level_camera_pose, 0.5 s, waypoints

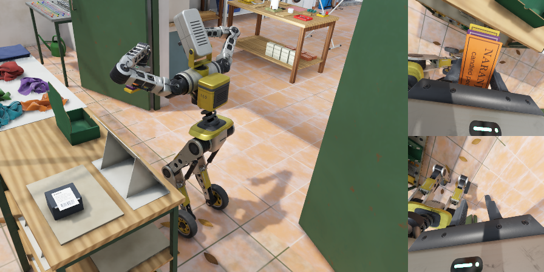R -31 871 2183, 0 100 0, 7 0 100, 40. L -327 865 1816, -15 97 -19, -78 0 63, 56. Base. Camera 1114, 3 55 84, 100 -6 0
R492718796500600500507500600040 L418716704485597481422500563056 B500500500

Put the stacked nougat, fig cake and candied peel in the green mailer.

L418716704485597481422500563046 B638509576
